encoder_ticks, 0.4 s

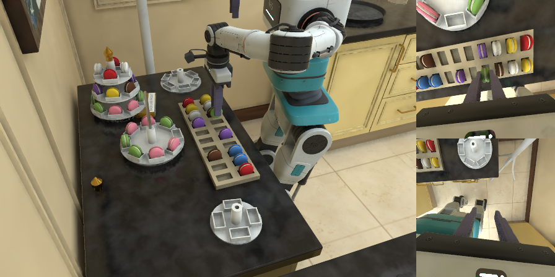R joints 134 52 -88 134 -45 97 -95, 240 -179 249, 0 0 -100, 0 -100 0, 50. L joints 116 53 -117 128 -82 76 81, 356 211 67, 1 0 -100, 18 -98 0, 21. Torso joints 391. Base. Camera 472 1120 707, -7 -76 -64, -99 10 -1
3569,2642,1044,3569,1532,3147,964,50,3363,2651,719,3503,1112,2916,2966,21,391,0,0,2048

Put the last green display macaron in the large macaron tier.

3569,2642,1044,3570,1532,3147,965,50,3401,2682,740,3475,1136,2947,2746,15,392,0,0,2048
